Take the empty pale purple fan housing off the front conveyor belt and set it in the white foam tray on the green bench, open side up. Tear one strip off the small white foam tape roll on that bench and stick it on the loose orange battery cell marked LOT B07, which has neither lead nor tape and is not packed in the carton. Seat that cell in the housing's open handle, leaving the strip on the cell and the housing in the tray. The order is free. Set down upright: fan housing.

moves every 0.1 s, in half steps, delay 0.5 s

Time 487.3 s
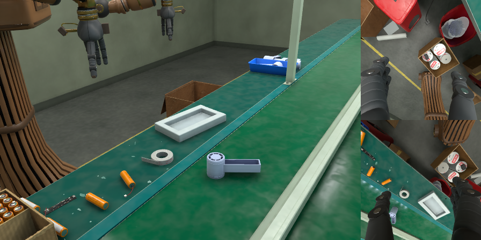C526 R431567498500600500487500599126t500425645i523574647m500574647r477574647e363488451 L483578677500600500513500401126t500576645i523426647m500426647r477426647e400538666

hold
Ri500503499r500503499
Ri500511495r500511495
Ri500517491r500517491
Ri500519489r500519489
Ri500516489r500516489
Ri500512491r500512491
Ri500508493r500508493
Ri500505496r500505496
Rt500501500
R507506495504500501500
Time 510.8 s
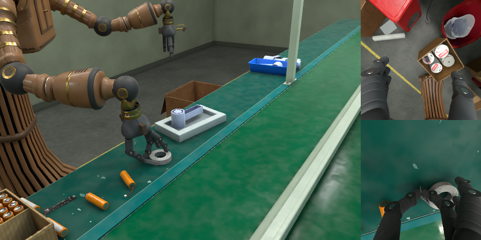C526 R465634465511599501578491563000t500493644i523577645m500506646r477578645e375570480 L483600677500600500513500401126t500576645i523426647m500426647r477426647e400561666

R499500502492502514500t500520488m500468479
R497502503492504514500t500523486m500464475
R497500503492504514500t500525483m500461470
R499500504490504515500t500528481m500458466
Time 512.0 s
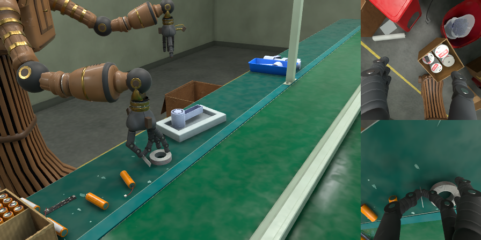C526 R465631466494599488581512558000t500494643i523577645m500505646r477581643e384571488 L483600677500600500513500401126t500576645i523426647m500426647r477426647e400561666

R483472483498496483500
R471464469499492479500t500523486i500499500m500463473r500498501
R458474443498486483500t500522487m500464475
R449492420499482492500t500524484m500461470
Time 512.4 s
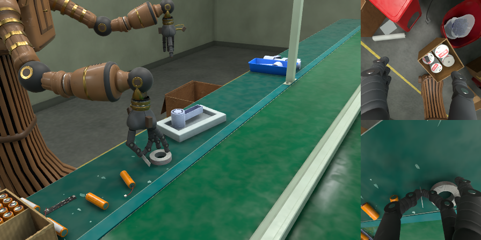C526 R465631466493599487581513558000t500494643i523577645m500505646r477582643e385571489 L483600677500600500513500401126t500576645i523426647m500426647r477426647e400561666

R445502409501480496500t500524485m500462471
R444504406501480496500t500519490i500498501m500468479r500497501
R446502408501480496500t500513493i500497502m500476486r500496502
R446500411501480496500t500511495i500499501m500479488r500498501
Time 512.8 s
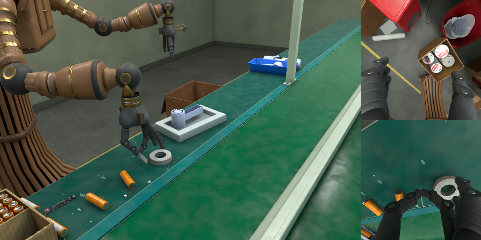C526 R462627463503599485580506559000t500494643i523577645m500505646r477578645e373569478 L483601677500600500513500401126t500576645i523426647m500426647r477426647e400561666

R448502417500484497500i500501500r500501500
R454508427500490497500t500512494i500502499r500503499
R464510446
R474510466500498500500t500510496m500484492
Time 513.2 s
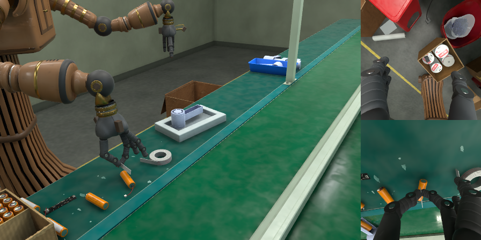C526 R450626443513598486571501571000t500494643i523576646m500506646r477576646e358552461 L483600677500600500513500401126t500576645i523426647m500426647r477426647e400561666

R485506483t500503499i500499500m500494498r500499500
Rt500499500m500501500
Rt500498500m500502500
Rt500497499m500503499
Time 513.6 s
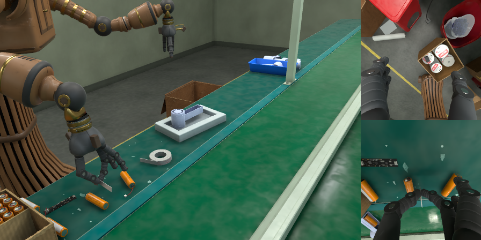C526 R439627425517598488561499579000t500493644i523576646m500506646r477575646e354534453 L483600677500600500513500401126t500576645i523426647m500426647r477426647e400561666

Rt500496500m500504500
Rt500487500i500514494m500514500r500512494
Rt500483501i500516492m500521500r500514493
Ri500518489m500521500r500518490
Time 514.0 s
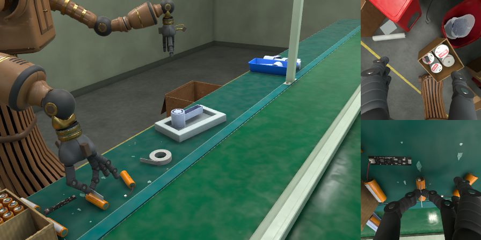C526 R435628420518598488561499579000t500492644i523575646m500507646r477575646e353532452 L483600677500600500513500401126t500576645i523426647m500426647r477426647e400561666

Ri500514490m500516499r500513491
Ri500511491m500510499r500512491
Ri500507494m500504500r500509493
Rm500501500r500505496
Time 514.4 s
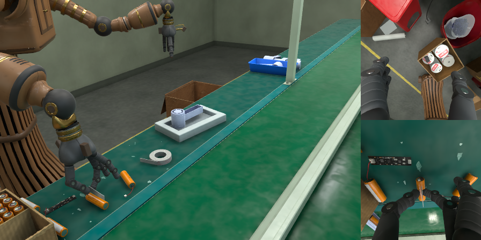C526 R435628420517598488561499579008t500487644i523579645m500512646r477577645e353532452 L483600677500600500513500401126t500576645i523426647m500426647r477426647e400561666

Rm500497501r500503498
Rm500495501
Ri500501499m500494501r500501499
Rm500494500
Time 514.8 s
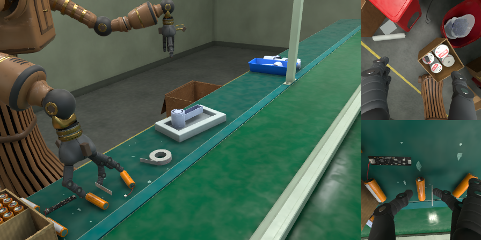C526 R435628420517598488561499579043t500473645i523598633m500534645r477596634e353532452 L483600677500600500513500401126t500576645i523426647m500426647r477426647e400561666

Rm500495500
Rm500496500
Rm500497500
Rm500498500r500503498
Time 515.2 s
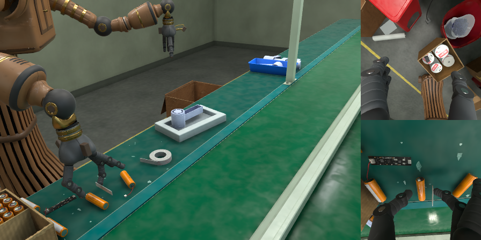C526 R435628420517598488561499579043t500473645i523602630m500533646r477603629e353532452 L483600677500600500513500401126t500576645i523426647m500426647r477426647e400561666

hold
Rr500503497
hold
R499508502498500499500
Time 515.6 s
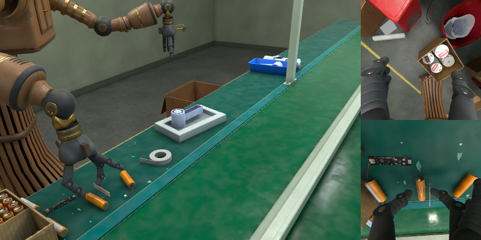C526 R435628420517598488561499579037t500473645i523602629m500527646r477599632e353532452 L483600677500600500513500401126t500576645i523426647m500426647r477426647e400561666

R499520502498500496500
R500524500497500495500m500501500
R498524499
R499522502497500497500
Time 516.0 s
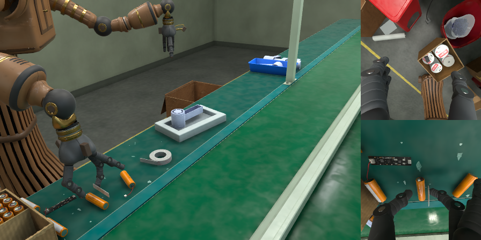C526 R435628420517598488561499579035t500473645i523602629m500525646r477601630e353532452 L483600677500600500513500401126t500576645i523426647m500426647r477426647e400561666

R499520502497500495500
R500512500
hold
hold
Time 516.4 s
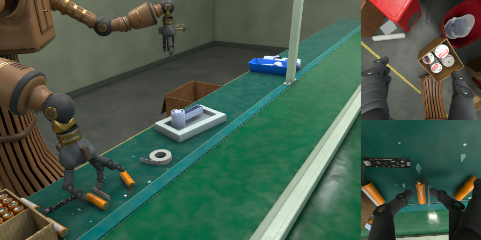C526 R435632420520597487561499579035t500473645i523602629m500525646r477602629e352536453 L483600677500600500513500401126t500576645i523426647m500426647r477426647e400561666

Rt500504500
Rt500511500
Rt500503499i500499501m500495499r500499501
Rt500504498i500496503m500490497r500495504
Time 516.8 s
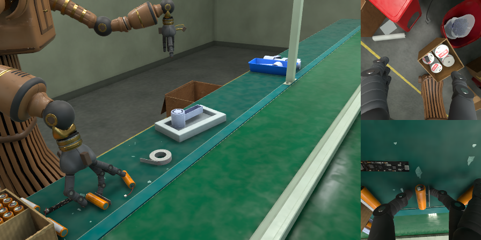C526 R435635420522596485561499580035t500473645i523602629m500526646r477602629e351540454 L483600677500600500513500401126t500576645i523426647m500426647r477426647e400561666

Rt500504498i500494505m500487497r500494505
Ri500494505r500494505
Rt500506499i500494505m500492498r500494505
Rt500507499i500494505m500492498r500493505
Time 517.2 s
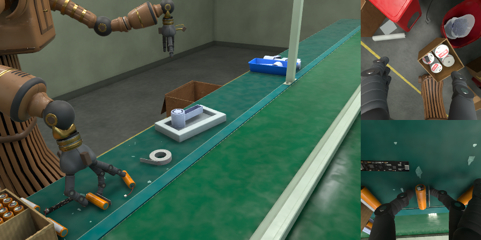C526 R435635420522596484561499580031t500477645i523602629m500526646r477602629e351540454 L483600677500600500513500401126t500576645i523426647m500426647r477426647e400561666

Ri500493504r500493505
Ri500493504r500493504
Rt500507498i500493504m500491497r500493504
Ri500493504m500490497r500493504
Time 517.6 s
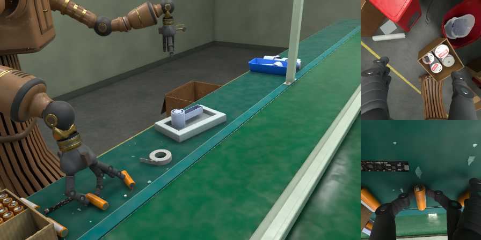C526 R435636420522596485561499580020t500479644i523597633m500516644r477597634e351540454 L483600677500600500513500401126t500576645i523426647m500426647r477426647e400561666

Ri500494504r500493504
R499498502i500494503r500494503
R500482503499498502500t500507498i500494503
R505464507496496505500r500497501
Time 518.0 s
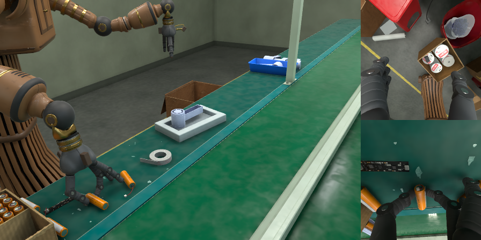C526 R435636420522596485561499580019t500480644i523588639m500516645r477588640e351540454 L483600677500600500513500401126t500576645i523426647m500426647r477426647e400561666

R517448524498490506500
R529442544498482506500
R538454564499474504500
R547470579502472504500
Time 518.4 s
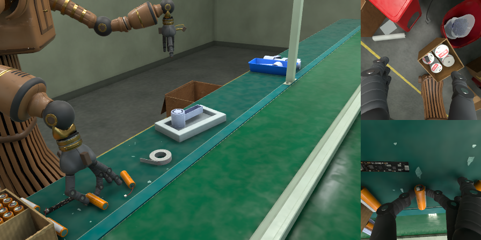C526 R435635420522596485561499580018t500480644i523581644m500516645r477580644e351540454 L483600677500600500513500401126t500576645i523426647m500426647r477426647e400561666

R550476584503470503500
R552476585502468501500
R552476585502468501500
R554476587502470501500
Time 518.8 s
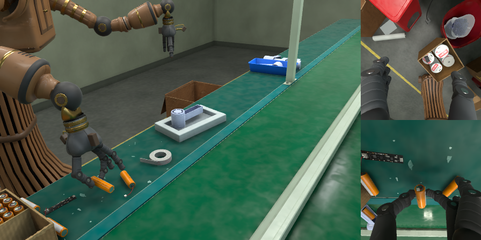C526 R440624427519597484552503586018t500481644i523578645m500516645r477578645e354528451 L483600677500600500513500401126t500576645i523426647m500426647r477426647e400561666

R554476587502470501500
R552478585502468501500
R552480585502468501500
R552480585502470501500
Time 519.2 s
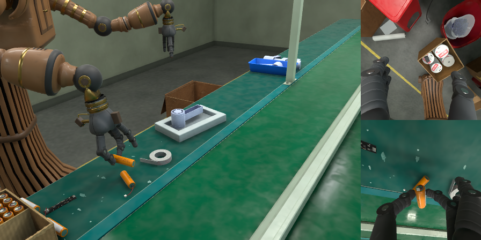C526 R450620444520597490533503594018t500481644i523578645m500516645r477578645e355539455 L483600677500600500513500401126t500576645i523426647m500426647r477426647e400561666

R554482587502470501500
R552486588502468501500
R552488588500468503500
R554490587500468503500
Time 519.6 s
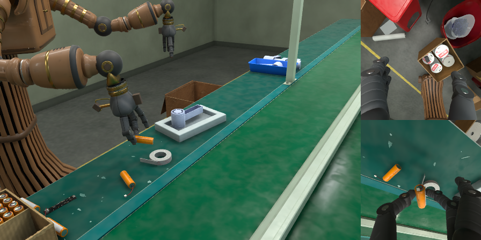C526 R463614466520598497506502600018t500481644i523578645m500516645r477578645e364556465 L483600677500600500513500401126t500576645i523426647m500426647r477426647e400561666

R554490587500468503500
R552492588500468503500
R552492588500468503500
R554492587500468503500
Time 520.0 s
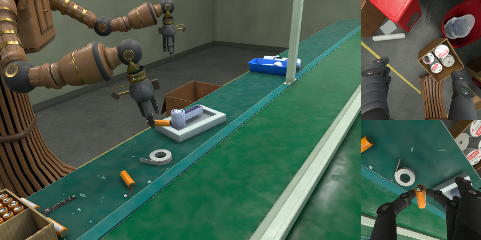C526 R473611483519598503485500599018t500481644i523578645m500516645r477578645e377569480 L483600677500600500513500401126t500576645i523426647m500426647r477426647e400561666

R555492588500468503500
R554492587499468502500
R547496579500472500500
R540506568502476501500
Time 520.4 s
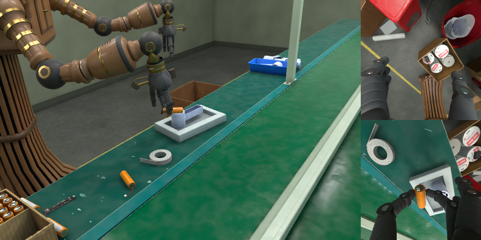C526 R487609505515599508457499590018t500481644i523578645m500516645r477578645e393573500 L483600677500600500513500401126t500576645i523426647m500426647r477426647e400561666

R525518543500484500500
R511524519500492500500
R503516505
hold
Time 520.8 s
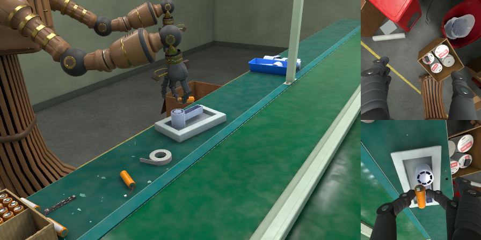C526 R499608524510599511436498577018t500481644i523578645m500516645r477578645e407568518 L483600677500600500513500401126t500576645i523426647m500426647r477426647e400561666

hold
hold
hold
hold
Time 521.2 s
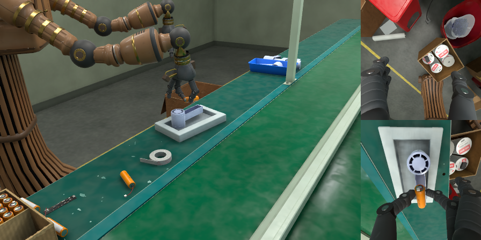C526 R503612533507599512429497570018t500481644i523578645m500516645r477578645e414564527 L483600677500600500513500401126t500576645i523426647m500426647r477426647e400561666

R498514499
R499530502m500489496
R499532502
R499524502
R499520502
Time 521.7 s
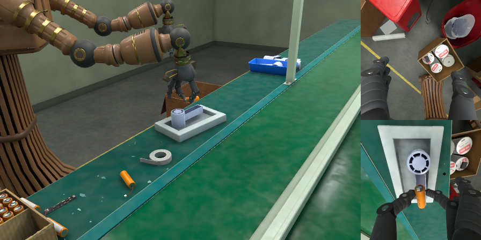C526 R504612533508599512429497570018t500481644i523578645m500516645r477578645e414563527 L483600677500600500513500401126t500576645i523426647m500426647r477426647e400561666

R500516500
R501510498
Rt500505499m500492497
R501500498t500502499m500497499
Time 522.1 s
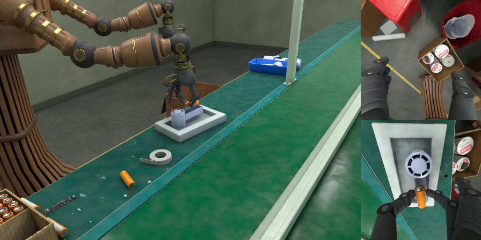C526 R503617533508599512429497570018t500481644i523578645m500516645r477578645e413564528 L483600677500600500513500401126t500576645i523426647m500426647r477426647e400561666

Rt500499500m500501500
Rt500498500m500502500
R501500498t500498500m500502500
Rm500502500
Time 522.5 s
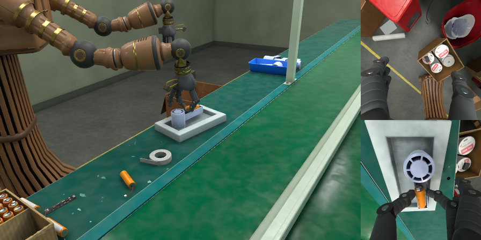C526 R503621533508599512429497570018t500481644i523578645m500516645r477578645e413564528 L483600677500600500513500401126t500576645i523426647m500426647r477426647e400561666

Rt500497500m500503500
R496500502t500497500m500504500
R495500503t500497500i500502499m500505500r500502499
R493500505t500495500i500513493m500509500r500512494
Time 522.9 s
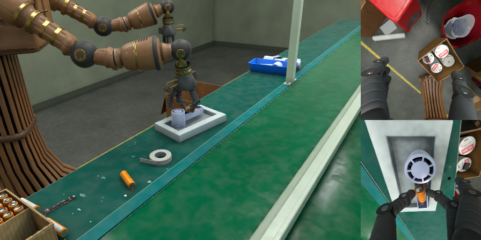C526 R504622533508599512429497570020t500480644i523578645m500517645r477578645e413564528 L483600677500600500513500401126t500576645i523426647m500426647r477426647e400561666

R493500505i500514492r500514492
R493502505t500493501i500514492m500512501r500514492
R495502506i500512491m500510501r500513491
R496504505t500493500i500510492m500512501r500510492
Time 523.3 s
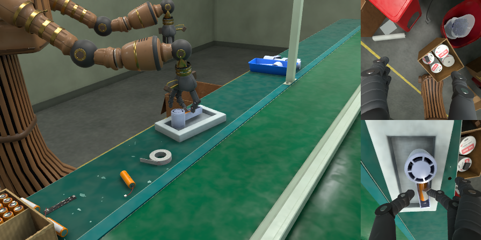C526 R504622532508599512429497570026t500477644i523578645m500520646r477578645e413564528 L483600677500600500513500401126t500576645i523426647m500426647r477426647e400561666

R496506502i500507494m500510500r500507494
R497508500t500494500i500505496m500510500
R499510502
hold
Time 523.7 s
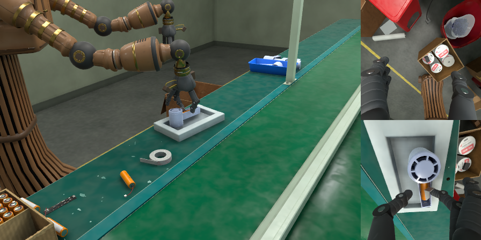C526 R503622533508599512429497570039t500472645i523591638m500528646r477591638e412565528 L483600677500600500513500401126t500576645i523426647m500426647r477426647e400561666

Rm500500501
Rm500494500
Rm500493500
hold
